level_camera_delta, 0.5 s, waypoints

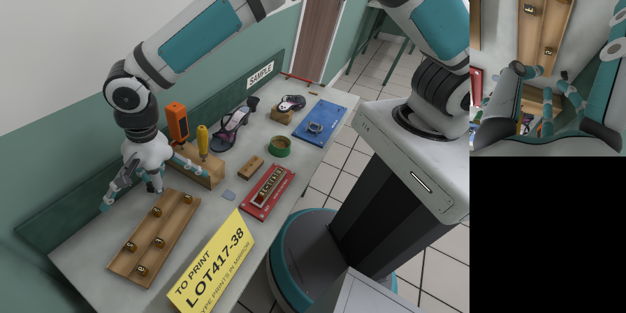R -176 456 364, -3 100 0, -47 -2 88, 34, tips 0 -25 147, 113 -37 129, 15 20 147, -15 20 147, -113 -37 129. Base. Camera 1379, 2 71 71, 100 -4 0

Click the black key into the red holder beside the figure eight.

R455556548497531503501i500500500m500500500r500500500l500501500 B500500500
